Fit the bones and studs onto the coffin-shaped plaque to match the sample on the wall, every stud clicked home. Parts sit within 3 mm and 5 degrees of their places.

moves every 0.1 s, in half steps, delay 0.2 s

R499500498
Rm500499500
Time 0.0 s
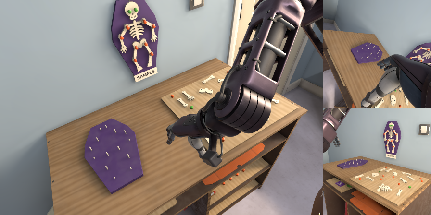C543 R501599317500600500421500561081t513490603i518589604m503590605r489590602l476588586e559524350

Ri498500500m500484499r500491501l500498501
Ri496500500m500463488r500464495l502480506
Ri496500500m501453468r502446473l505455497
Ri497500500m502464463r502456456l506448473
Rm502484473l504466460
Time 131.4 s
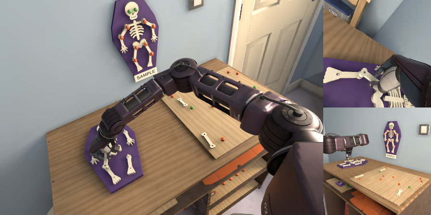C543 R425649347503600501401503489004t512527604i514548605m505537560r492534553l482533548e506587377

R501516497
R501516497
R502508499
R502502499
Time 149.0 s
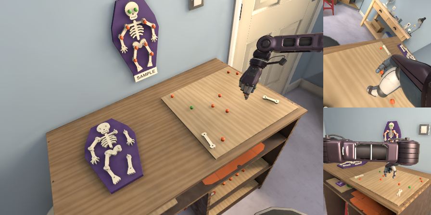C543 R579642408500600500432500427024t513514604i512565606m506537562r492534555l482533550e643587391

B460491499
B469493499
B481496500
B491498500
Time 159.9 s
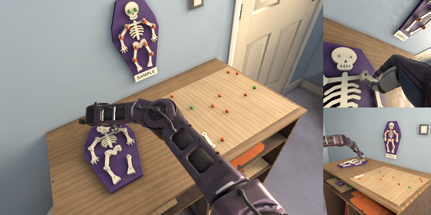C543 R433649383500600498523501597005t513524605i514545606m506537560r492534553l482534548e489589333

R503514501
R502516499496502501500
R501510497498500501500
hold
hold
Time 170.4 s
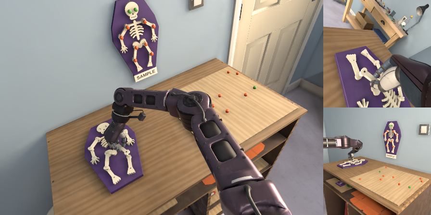C543 R440645355500600499432500426003t512528604i513549606m506537559r492535553l482534548e510591340

R499514498
R499512496500502500500
R499510498
hold
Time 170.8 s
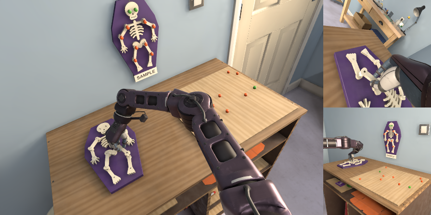C543 R441647355498600497431496428003t512528604i513549606m506537559r492535553l482534548e510592340

R501502497
hold
hold
hold
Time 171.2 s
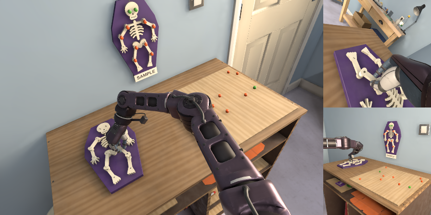C543 R440649355498600497430496428003t512528604i513549606m506537559r492535553l482534548e510593340

R501506497500498500500
R501514497498498501500
R501514497
R499508498
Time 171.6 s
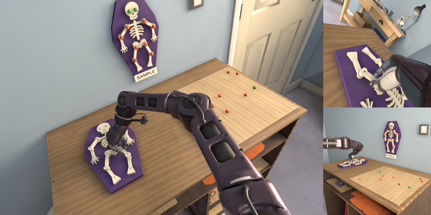C543 R441650355498600497431496428003t512528604i513549606m506537559r492535553l482534548e510593340

R499502498
R501500497
hold
hold
hold
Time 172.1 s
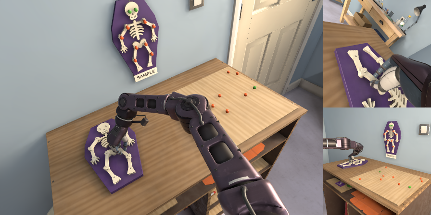C543 R440652355498600496431496428003t512528604i513549606m506537559r492535553l482534548e509594340

Rt500502500i500498500
Rt500499500i500499500
Rt500498500i500502500
Rt500496500i499504500
Rt500490500i499512499m500500501r500500501
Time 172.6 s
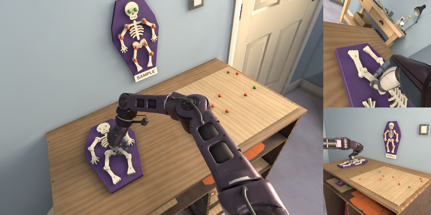C543 R441652355498600496431496428004t512527605i513550606m506537559r492535553l482534548e509594340

Rt501489500i500513499m500500502l500500501
Rr500500502
Ri500504500l500500501
Rt500499500m499500501l500500501
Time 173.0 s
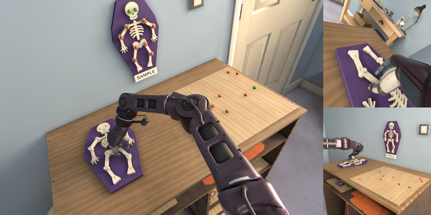C543 R441652355498600496431496428021t513517605i513563605m506537561r492535554l482534548e509594340

Rr500499501
R499490498l500499501
R499476498
R508456498
R521440500500502500500
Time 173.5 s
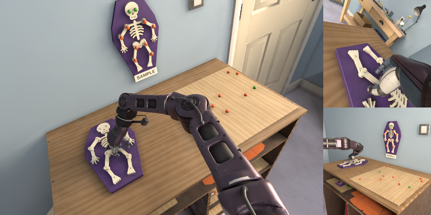C543 R440651355498600496431496428022t513515605i513563605m505537562r492534555l482533549e509594340

R549438502500506500500
R587450504501512497500
R619468505501514497500
R634484506501516497500
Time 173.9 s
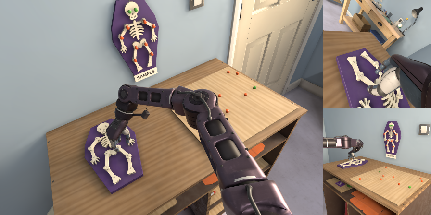C543 R446640356498600497429496430022t513515605i513563605m505537562r492534555l482533550e521589342

R636494508499516498500e633488484
R636498508499516498500e625490471
R635500508499516498500e618494463
R635500508499516498500
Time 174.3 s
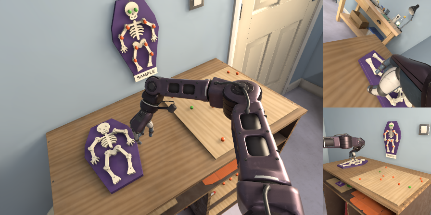C543 R469637357498600498423498437022t513515605i513563605m505537562r492534555l482533550e541587340

R632500507499516498500
R634502506499516498500e589486449
R635502508501516497500e579474446
R633500509501516497500e571478444
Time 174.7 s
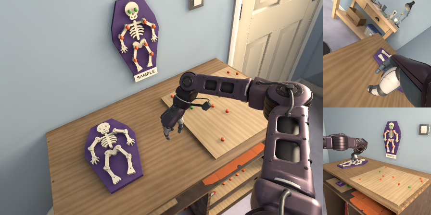C543 R495637359499600499416498446022t513515605i513563605m505537562r492534555l482533550e563585332

R628508508501516497500e559482448
R626520507501516497500e548484453
R600536506501512497500e532496467
R566546504501508497500
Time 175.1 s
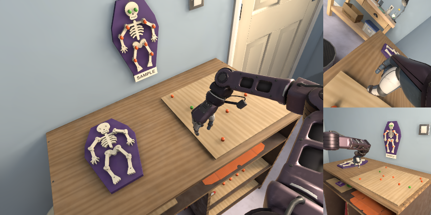C543 R522638361499600500410499455022t513515605i513563605m505537562r492534555l482533550e579581321

R530540501499504498500
R510524499
hold
R497500499
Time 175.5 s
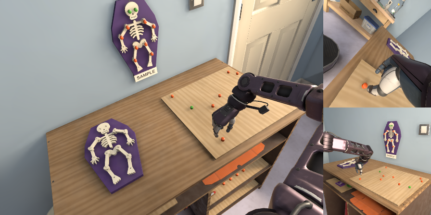C543 R537646362500600500408500461022t513515605i513563605m505537562r492534555l482533550e583582316

hold
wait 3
R495500497
hold
R495500497
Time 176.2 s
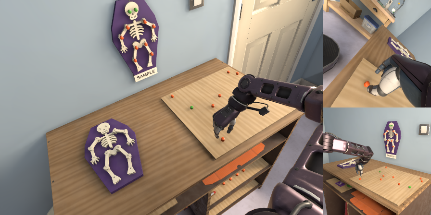C543 R537647362500600500408500461022t513515605i513563605m505537562r492534555l482533550e583583316

hold
hold
hold
R503512501t500506500i500494500
R506524505501502502500
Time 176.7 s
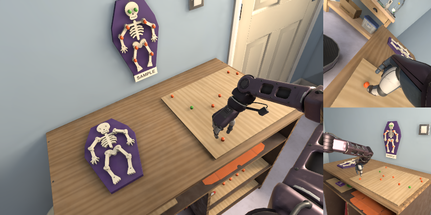C543 R537647362500600500408500461022t513515605i513563605m505537562r492534555l482533550e583583316

R504538505i500494500
R501540502t500505500i500494500
R499530498t500505500i500494500
R499512498i500494500
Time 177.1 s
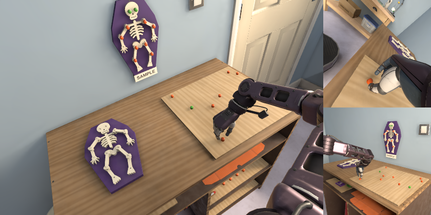C543 R538652363499600500407499462014t513521605i513558606m505537562r492534555l482533550e583586317

R499502498t500505500i501494500
Rt500505500i501494500
Rt500505500i501494500
Rt500503499i500495499
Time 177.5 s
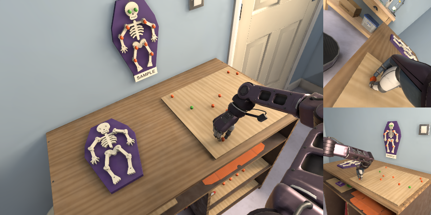C543 R538655363499600500407499462005t513526605i513551606m505537562r492534555l482533550e582588317

Rt500504498i500495498m500500499r500500498l501500499
Rm500500498l501500498
Rm500500497r500500498
Rr499500498
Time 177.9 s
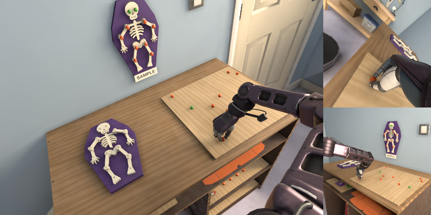C543 R538655363499600500407499462004t513526605i513549606m505537562r492534555l482533549e582588317

hold
hold
R497486499t501504499i501497499r500501499l500501499
R497470497t500503499
R490446495
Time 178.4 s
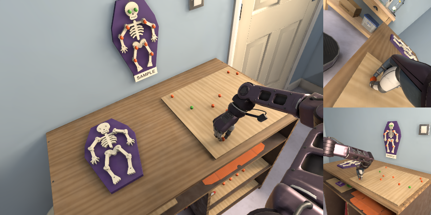C543 R538655363499600500407499462004t513527604i513549606m505537559r491534553l482533548e582588317

R477432493i500498499
R441430487r500500501e490458507
R404438480l500500501e478456517
R376458472t501503500
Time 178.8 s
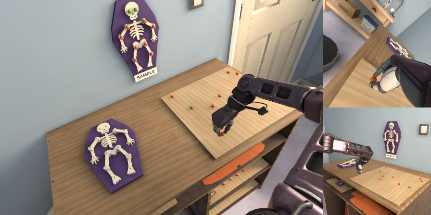C543 R535645362499600500407500462005t513526604i514549605m505537559r492534552l482534547e583583316

R365480469500500500500
R360494468m500500501
R358498469
R358498469
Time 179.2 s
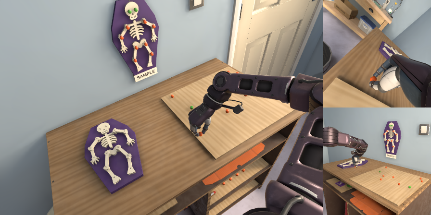C543 R512638357500600500408500462005t513526605i513550605m505537559r492534553l482534548e577577321

R360500468
R362500468
R360500468
R360500468
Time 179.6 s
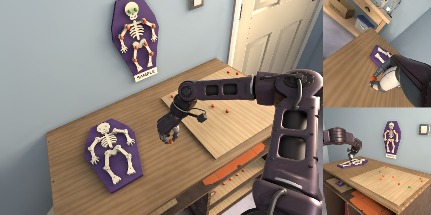C543 R485637352500600500408500462005t513527605i513550605m505537560r492534553l482534548e563576331

R361500470
R360500468
R363500470
R363508470
